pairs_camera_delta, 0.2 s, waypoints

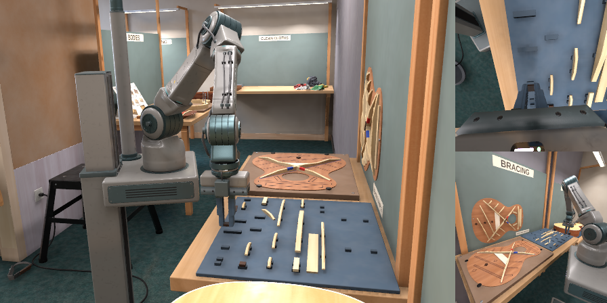R -2 168 1014, 3 97 24, 98 1 -20, 13. Base. Camera 482, -3 -97 -24

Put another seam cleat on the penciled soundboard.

position x=+16 y=-28 z=+36 rotation rx=+0.3 ry=+1.1 rz=+0.4 grip=-4 | base forward=+0 left=+0 turn_left=+0.1
